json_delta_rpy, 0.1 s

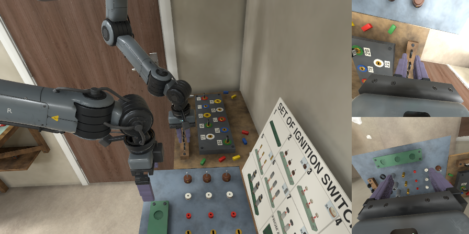R 90 -236 185, 0 0 -100, 0 100 0, 94. L 172 49 63, 0 0 -100, -100 0 0, 21. Base. Camera 211 -603 652, -8 80 -59, 99 2 -10

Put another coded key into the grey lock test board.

{}
